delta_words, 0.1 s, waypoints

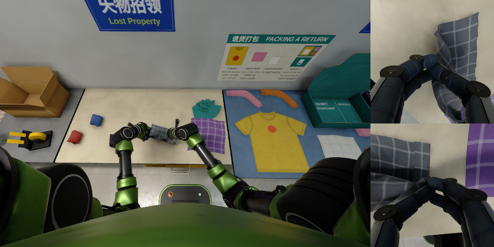R -53 848 356, 1 96 28, 100 0 -5, 0, tips 0 -6 145, 12 4 147, -12 2 145. L -236 847 364, 7 98 16, 54 -17 82, 0, tips 0 4 144, 12 -2 146, -12 -3 147. Base. Head 0 62. Camera 1755, 0 88 47, 100 0 0

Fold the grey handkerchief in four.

R left 1 down 12 near 12 tipaway 0t500529481i500477486m500479488 L left 1 down 12 near 12 cw 1t500472481i500524485m500524486 B500500500 E501500
